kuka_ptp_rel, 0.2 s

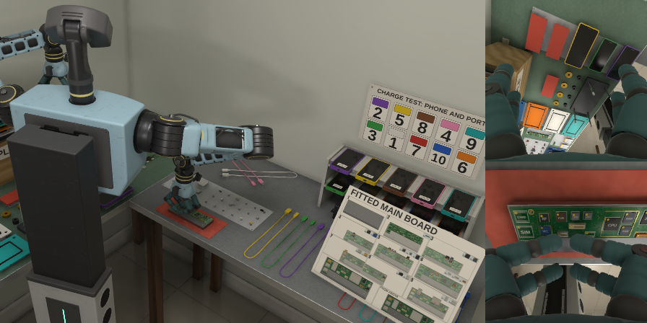R joints 72 55 -116 122 -118 62 5, 301 -187 871, -8 3 -100, -34 -94 0, 6, tips 19 -11 109, 19 11 109, -19 11 109, -19 -11 109. L joints 116 73 -102 113 101 -98 130, 418 320 1177, 0 0 -100, 0 -100 0, 112, tips 19 66 131, 19 -66 131, -19 -66 131, -19 66 131. Torso joints 821. Base. Camera -1015 -670 1982, 83 18 -53, 25 -96 7

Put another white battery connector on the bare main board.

R: PTP_REL {A1 1.47, A2 5.43, A3 -0.25, A4 0.37, A5 1.80, A6 -0.49, A7 -6.07}
R: GRIP(6.6)
